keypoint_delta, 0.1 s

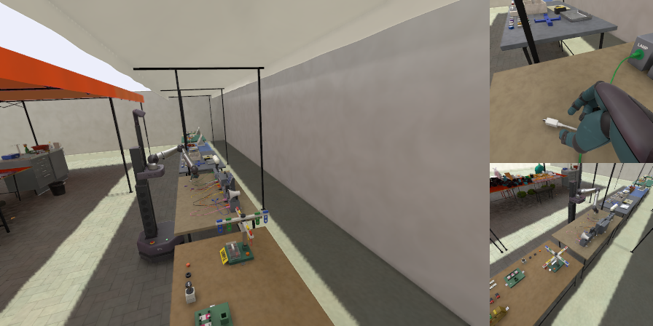R -700 829 2396, -56 79 22, 38 1 93, 15, tips 15 26 125, 15 69 126, 6 44 74, -10 41 66, -21 39 59. Base. Camera 882, -1 27 96, 100 5 0

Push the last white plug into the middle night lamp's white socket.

R498507500503501505499501497t500500500i500500500m500500500r500500500l501500500 B500500500
